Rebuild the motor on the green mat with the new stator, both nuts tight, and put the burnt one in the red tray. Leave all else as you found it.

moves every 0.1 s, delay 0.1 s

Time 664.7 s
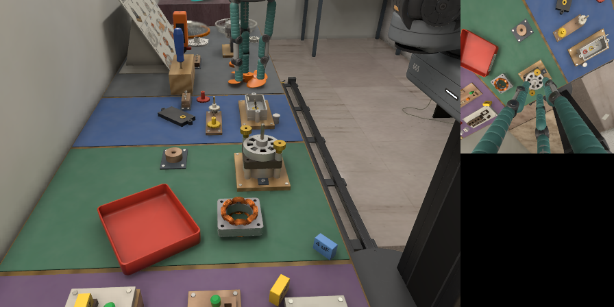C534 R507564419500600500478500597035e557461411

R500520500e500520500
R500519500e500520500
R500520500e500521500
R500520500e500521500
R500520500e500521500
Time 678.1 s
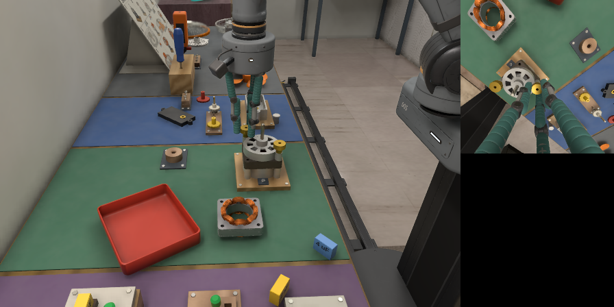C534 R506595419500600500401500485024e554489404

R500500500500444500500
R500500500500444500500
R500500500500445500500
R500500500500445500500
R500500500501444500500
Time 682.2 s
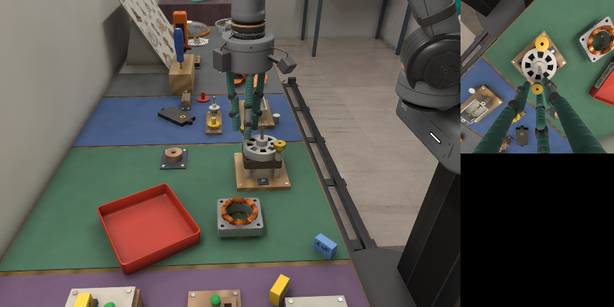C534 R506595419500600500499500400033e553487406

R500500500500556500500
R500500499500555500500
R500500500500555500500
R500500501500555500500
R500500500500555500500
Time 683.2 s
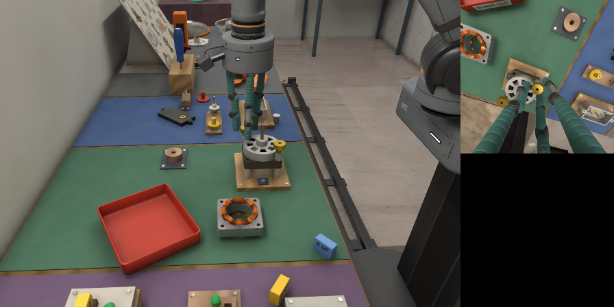C534 R506595419500600500409501541033e554490404

R500500500501555500500
R500500500501555500500
R500500499500556500500
R500500500500556500500
R500500500500552500486
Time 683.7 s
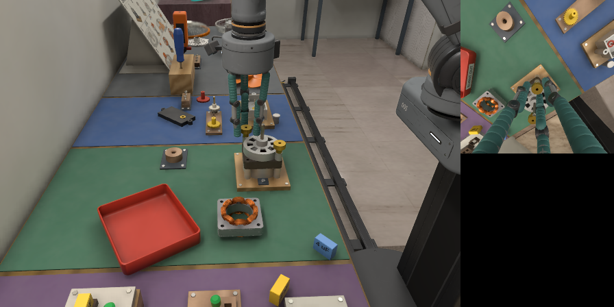C534 R506595419500600500499500600033e554491403

R500500500500534500500e505507496
R500500500500509500500
R500500500500479500500
R500500500500456500500
R500500500500446500500
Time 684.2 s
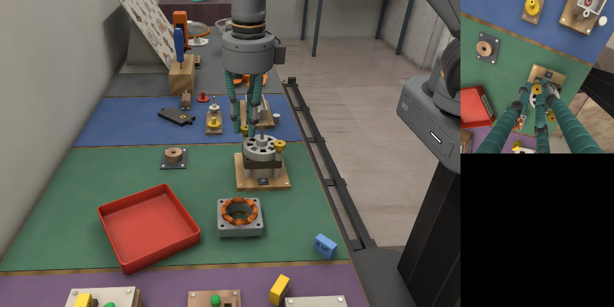C534 R506595419500600500535500594024e555494402

R500500500501444500500e500500499
R500499500500445500500
R500499500500445500500
R500500500500444500500
R500500500500444500500
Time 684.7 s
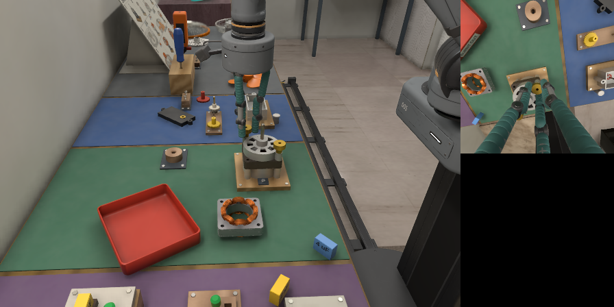C534 R506595419500600500439500579024e555492402

R500500500500445500500
R500500500500445500500
R500500500500444500500
R500500500500444500500
R500500500500444500500
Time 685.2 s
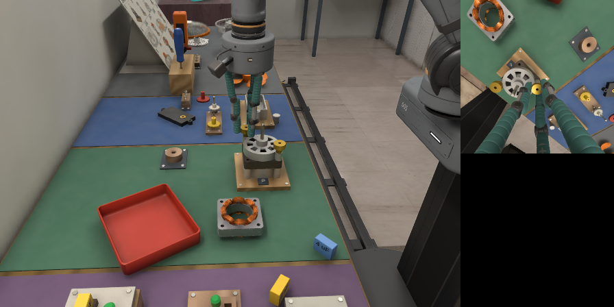C534 R506595419500600500400500497024e554490403

R500500500500444500500
R500500500500444500500e500500500
R500500500500444500500
R500500500500445500500
R500500500500445500500
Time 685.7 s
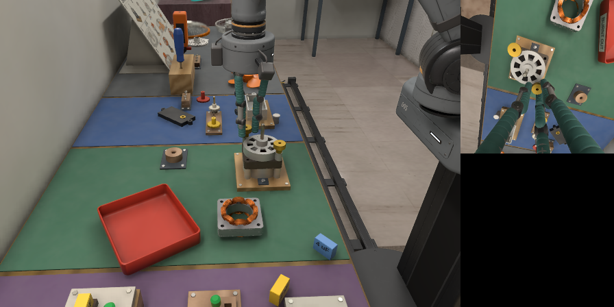C534 R506595419500600500453500412024e553489404

R500500500500444500500
R500500500500444500500
R500500500500444500500
R500500500501444500500
R500500500501445500500
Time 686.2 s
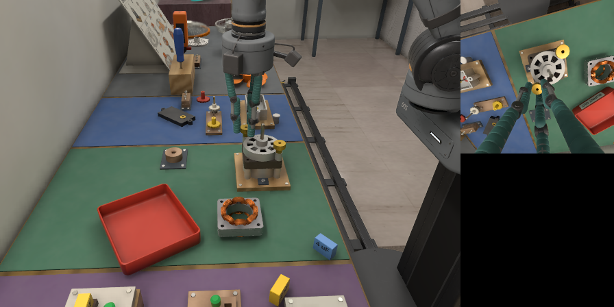C534 R506595419500600500552500415024e553488406

R500500500500445500500
R500500500500444500500
R500500500500444500500e500499501
R500499500500444500500
R500498500501447500500
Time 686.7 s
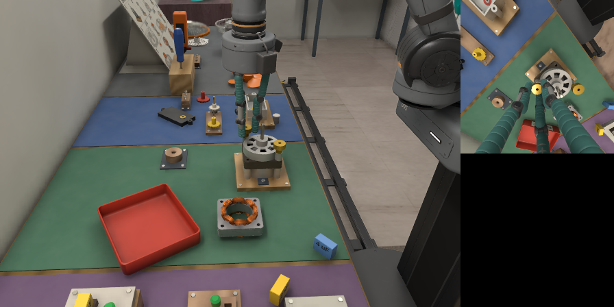C534 R506595419500600500600500502024e552486407

R500498500500460500500
R500498500500474500500
R500498500500481500500
R500498500500482500500
R500497500500483501500
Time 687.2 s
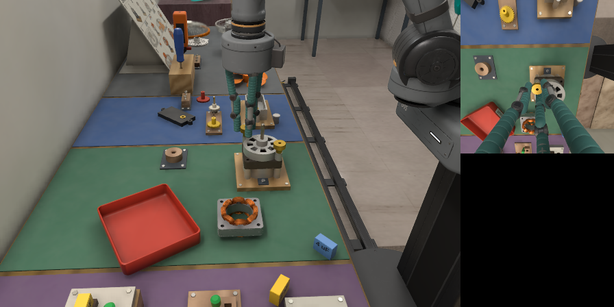C534 R506595419500600500570500572024e552485409

R500497500500483500500e501496506
R500497500500488500500
hold
hold
R500499500500501500510
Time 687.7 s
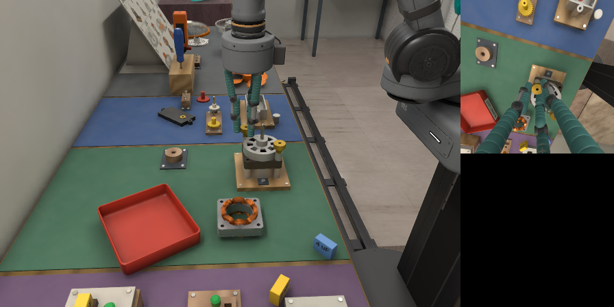C534 R506595419500600500551500586024e552484411

R500500500500505500509
R500500500500524500500
R501501500500544500500
R501501500500554500500
R501500500500556500500
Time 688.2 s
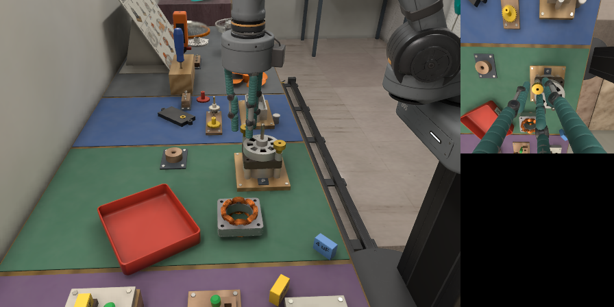C534 R506595419500600500577500564033e552485410

R500500500500556500500
R500500500500555500500
R500500500500555500500
R500500500500555500500
R500500500500556500500
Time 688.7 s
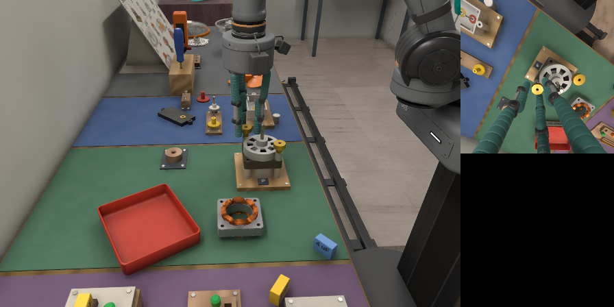C534 R506595419500600500594500466033e552486408

R500500500500555500500
R500500500500555500500
R500500500500555500500
R500500499500555500500
R500500500500556501500
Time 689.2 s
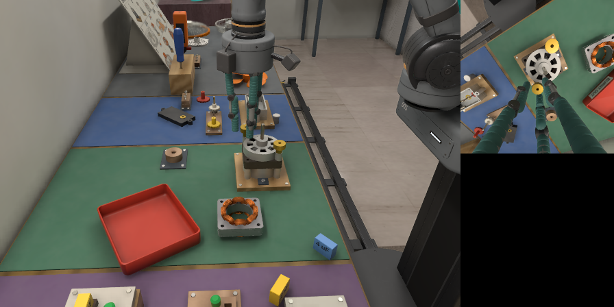C534 R506595419500600500529500404033e552487406

R500500500500556501500
R500500500500555500500
R500500500500555500500
R500500500500555500500
R500499500500555500500
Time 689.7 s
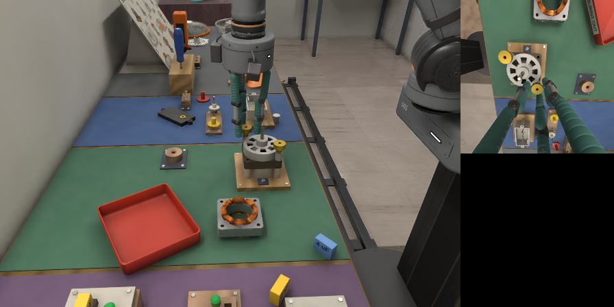C534 R506595419500600500432500427033e553488405

R500500500500555500500
R500500500500555500500e503505496
R500500500500555501500
R500500500500555501500
R500500500500555500500
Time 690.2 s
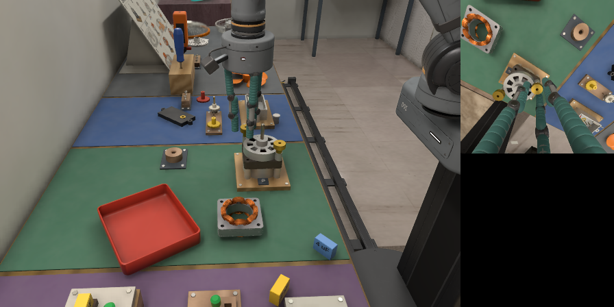C534 R506595419500600500405500531033e554490403

R500500500500555500500
R500500500500556500500
R500500500500555500500
R500500500500555500500
R500500500500555500500
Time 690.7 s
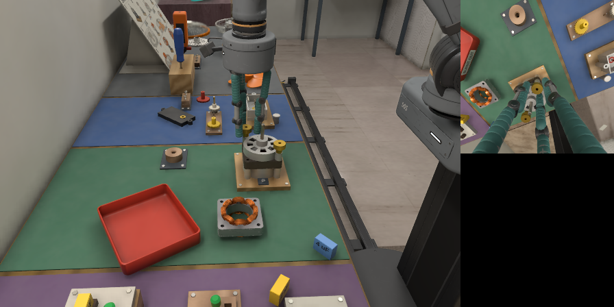C534 R506595419500600500478500598033e555491403

R500500499500551500486
R500500500500533500500e502504498
R500500500500510500500
R500500500500480500500
R500500500500456500500
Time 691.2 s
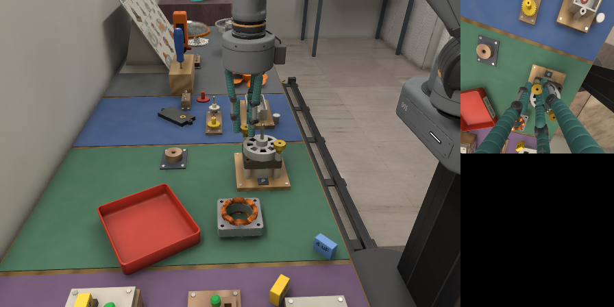C534 R506595419500600500546500589025e555493402

R500500500500446500500e500500500
R500500500500445500500
R500500500501445500500
R500500500501444500500
R500500500500444500500
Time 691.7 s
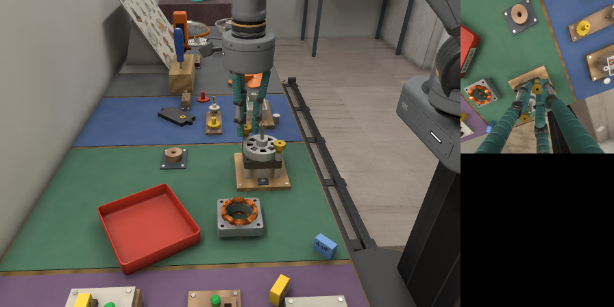C534 R506595419500600500456500590024e555492402

R500500500500444500500
R500500500500444500500
R500500500500445500500
R500500500500444500500
R500500500500444500500
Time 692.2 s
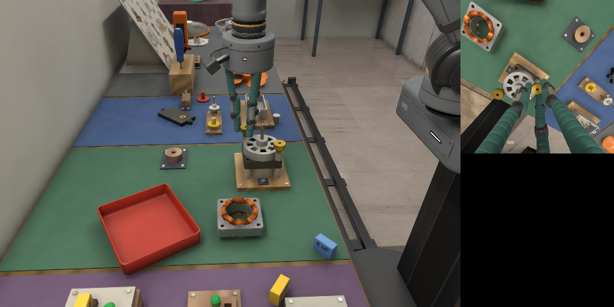C534 R506595419500600500400500507024e554490403

R500500500500444500500
R500500500501445500500
R500500500501445500500e500500500
R500500500500444500500
R500500500500444500500
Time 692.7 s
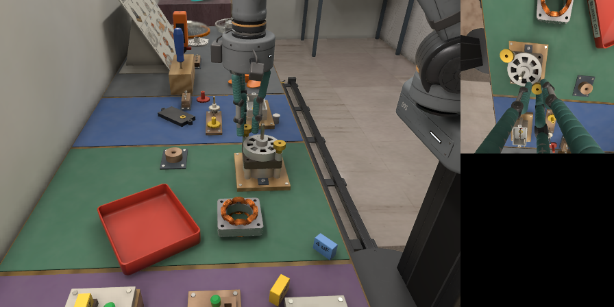C534 R506595419500600500435500424024e554489404

R500500500500444500500
R500500500500444500500
R500500500501444500500
R500500500501445500500
R500500500500445500500
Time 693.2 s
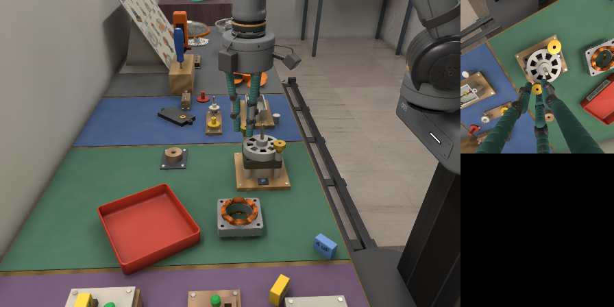C534 R506595419500600500534500406024e553487406

R500500500500444500500e499499501
R500500500501444500500
R500500500501445500500
R500500500500445500500
R500499500500444500500
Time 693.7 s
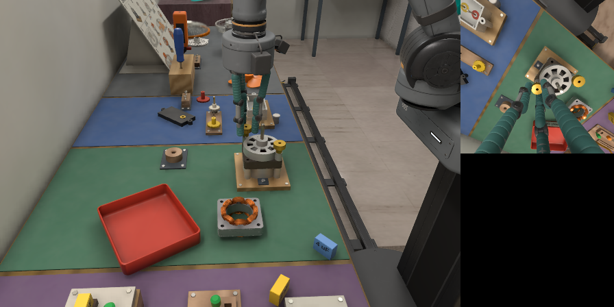C534 R506595419500600500598500481024e553486407

R500499500501446500500
R500498500501458500500
R500498500500470500500
R500498500500476500500
R500498500500477500500
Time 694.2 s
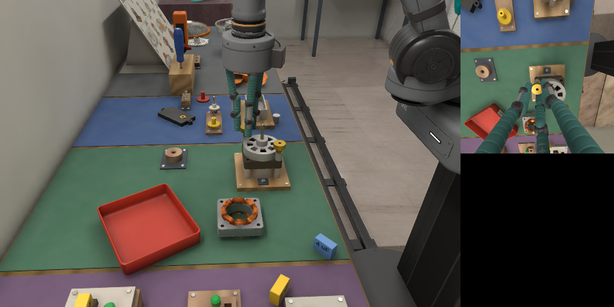C534 R506595419500600500575500566024e552485409

R500497500500480500500
R500497500500488500500
hold
hold
hold
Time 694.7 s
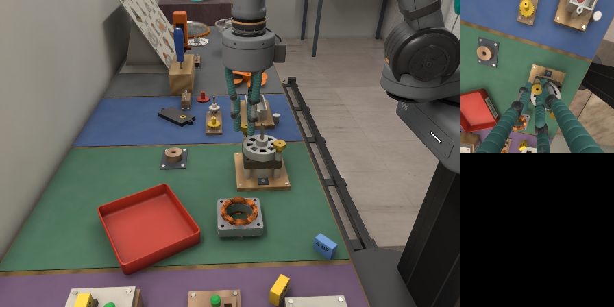C534 R506594419500600500550500587024e552484411

R500492500500503500500
R499484499500508500500
R494481496500519500500
R487484492500530500500
R481491489500542500500
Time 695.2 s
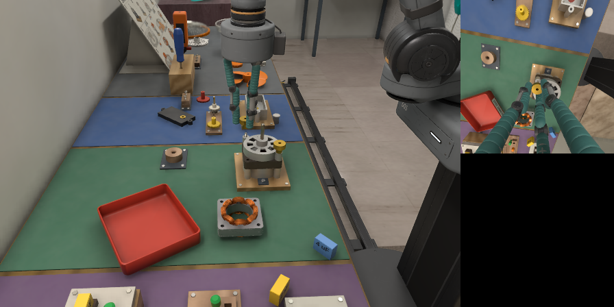C534 R505588418500600500562500579024e554483410

R477499488500550500500
R477504488500553500500
R477507487500554501500
R477509487500555501500
R478510488500555501500
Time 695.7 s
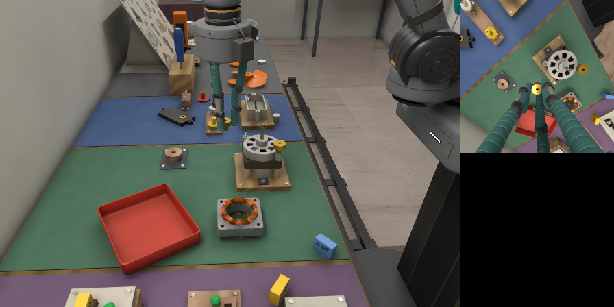C534 R493588412501600500600499500024e546488406

R479511489499554501500
R480513489500554501500
R481516489500554501500
R482518490500554501500
R485520492500554501500
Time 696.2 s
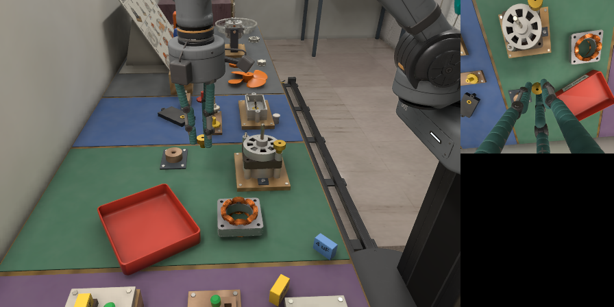C534 R482595406501600500552500415024e536498402

R488522494500553501500
R492525496500550501500e493521493
R495525497500543501500
R498523498500531501500
R499521500500519501500
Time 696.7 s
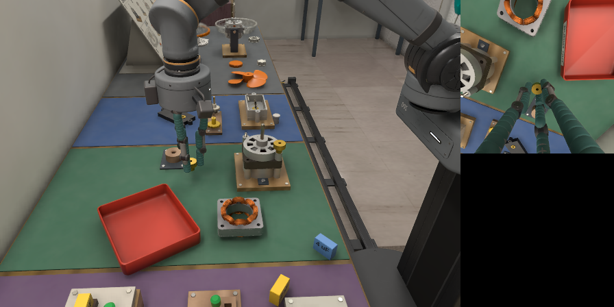C534 R477606403501600500469500405024e529509399

R500516500500509501500
R500510500
R500505500
hold
R500501500
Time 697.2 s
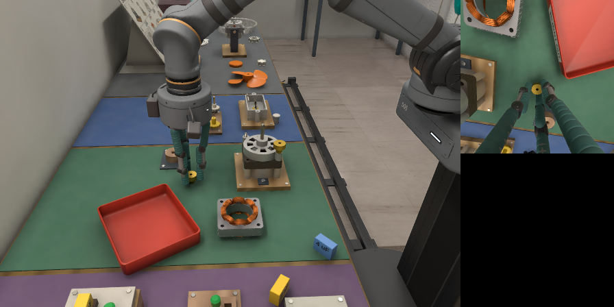C534 R476615403500600500446500416024e528513398

hold
R500501500500500500511
hold
R500500500
hold
hold
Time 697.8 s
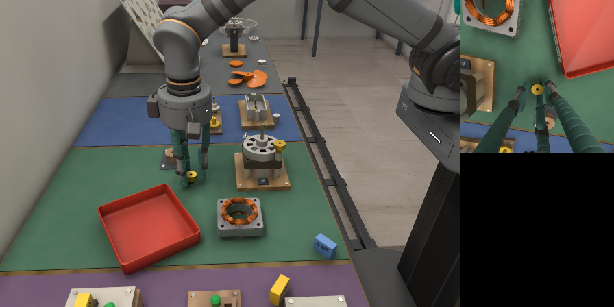C534 R476615403500600500446500416035e528513398

hold
hold
hold
R500490500500503500500
R501479500500509500500
R505469500500522500500
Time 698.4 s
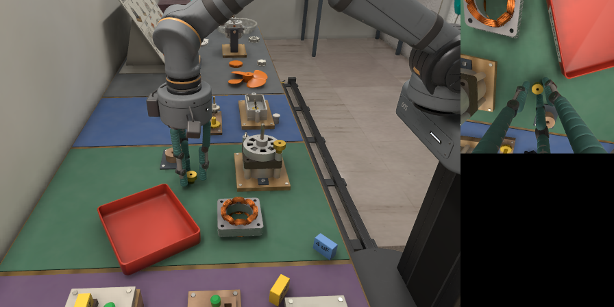C534 R476613403500600500445500417035e528512398

R511465500500535500500
R520465500500545500500
R527468501500552499500
R531472501500555499500
R534475501500556499500
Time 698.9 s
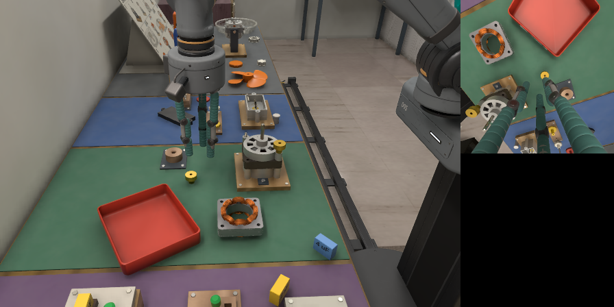C534 R484596403499600500404499471035e539501397

R536476501500556499500
R537477501500556499500
R538479501500556499500
R539482501500556499500
R540487501500555499500
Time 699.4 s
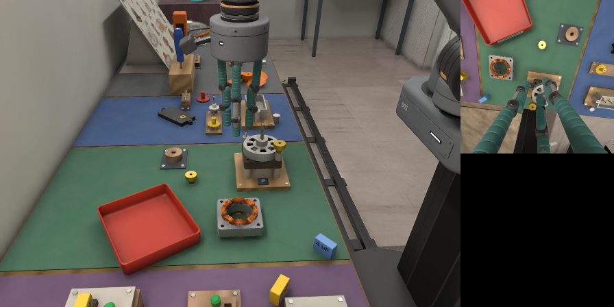C534 R503583403499600500427499568035e559490393

R541494501500553499500
R534510501500545499500
R524524501500535499500e511503498
R512532500500521498500e499510499
R504532500500509499500
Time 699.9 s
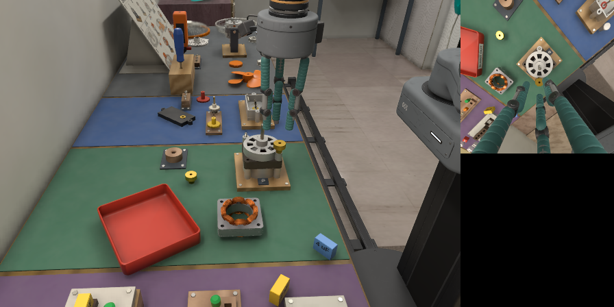C534 R522584404499600500506500600035e575486391

R501526500
R500516500500500500479
R500507500
hold
hold
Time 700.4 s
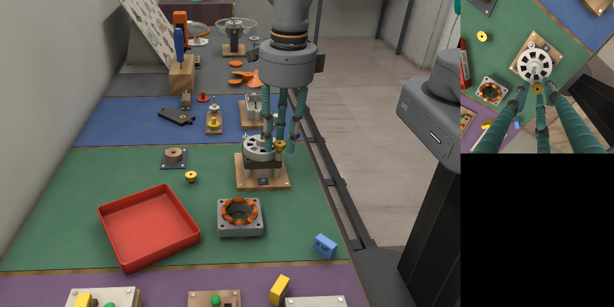C534 R523595404500600500514500599035e571490392

hold
hold
hold
hold
hold
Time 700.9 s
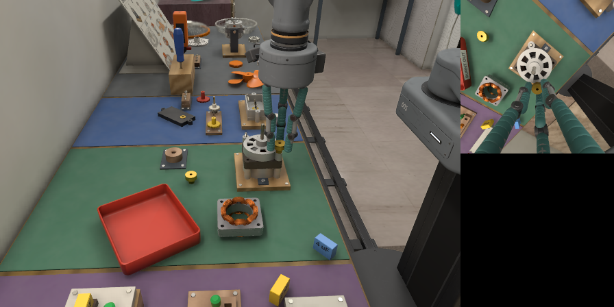C534 R523595404500600500514500599024e571490392

hold
hold
hold
R500500500500495500500
R500500500500486500500
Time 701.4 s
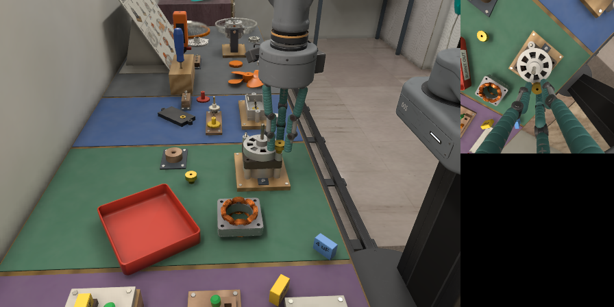C534 R523595404500600500514500599023e571490392

R500500500500469500500
R500500500500453500500
R500500500500446500500
R500500500501444500500
R500500500501444500500
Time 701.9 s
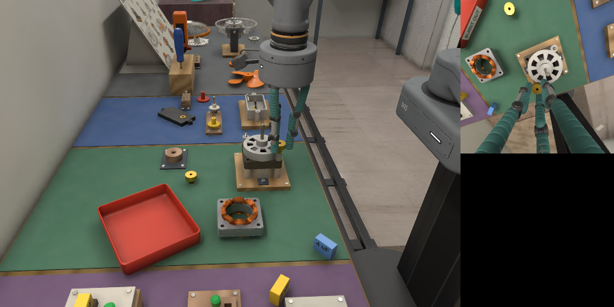C534 R523595404500600500452500588023e571489392

R500500500500444500500
R500500500500445500500
R500500500500444500500e502502499
R500500500500444500500
R500500500500444500500
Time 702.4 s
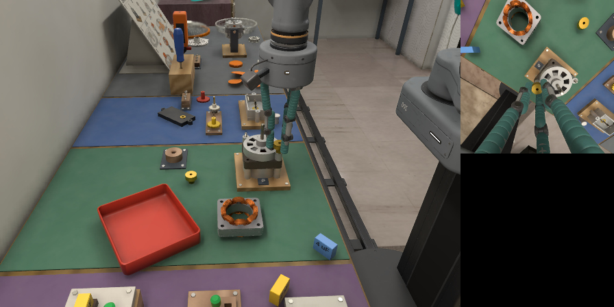C534 R523595404500600500400500502023e570488392

R500500500500444500500
R500500500500445500500
R500500500501444500500
R500500500501444500500
R500500500500445500500
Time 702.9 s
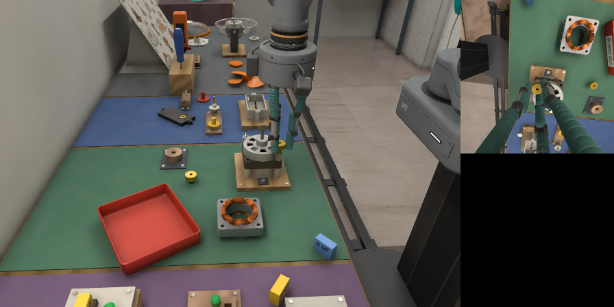C534 R523595404500600500439500421023e570487392

R500500500500445500500
R500500500500444500500
R500500500500445500500
R500500500500445500500
R500500500500444500500e502502499
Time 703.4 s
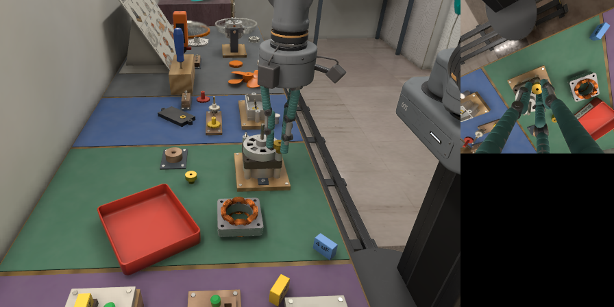C534 R523595404500600500547500412023e569486393

R500500500500444500500
R500500500501444500500
R500500500501445500500
R500500500500445500500
R500500500500444500500
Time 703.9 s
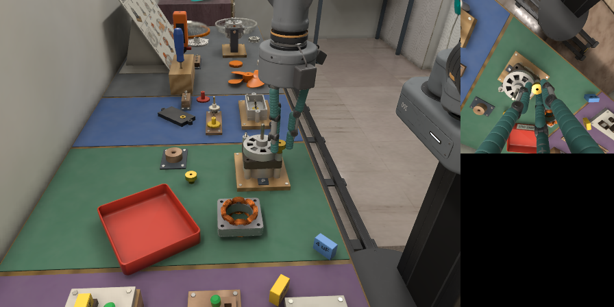C534 R523595404500600500599500486023e569486393

R500500500500447500500
R500500500500463500500
R500500500500479500500
R500500500500486500500
R500500500500488500500
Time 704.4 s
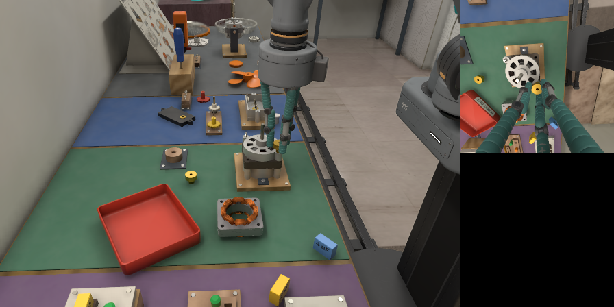C534 R523595404500600500575500566023e568485394

R500500500500488500500
R500500500500488500500
R500500500500489501500
R499500499500488501500e497495504
R499500499500488500500e494490512
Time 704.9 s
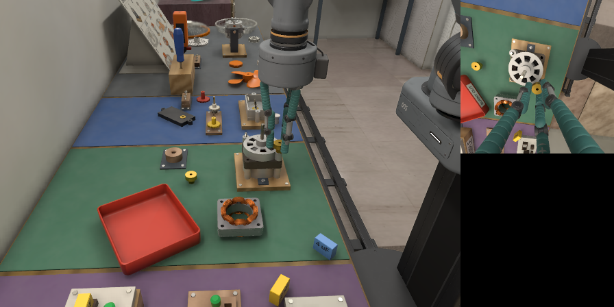C534 R523595404500600500558500581023e568484394

R499500499500487500500
R499500500500485500500
R500500500500484500500
R500500500499484500500
R500500500499484500500
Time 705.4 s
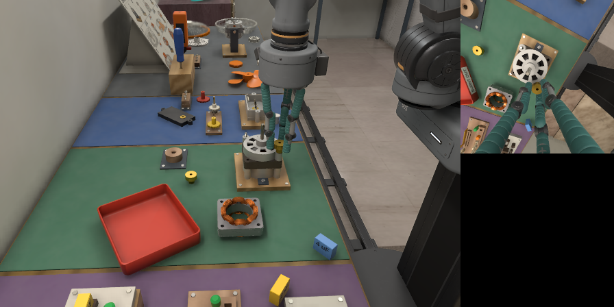C534 R523595404500600501536499593023e565480402

R500500500499484500500
R500500500500485500500
R500500500500490500500
hold
hold
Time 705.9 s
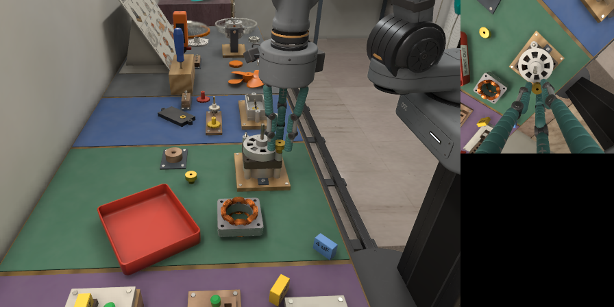C534 R523595404500600500508500600023e564480413

hold
R500500500500501500510e498500506
R500500500499506500509
R500500500499525500500
R500500499500544500500
